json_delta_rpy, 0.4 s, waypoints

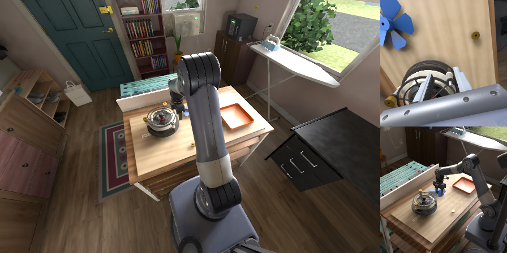R 557 -18 195, -1 0 -100, -100 2 1, 45. Base. Head -22 52. Camera 11 125 797, 57 -23 -79, -37 -93 0

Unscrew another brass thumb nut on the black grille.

{"arm": {"position": {"x": 98.7, "y": 28.0, "z": -0.7}, "rotation": {"roll": -0.2, "pitch": -0.1, "yaw": -39.2}}, "head": {"pan": 0.2, "tilt": -0.2}}
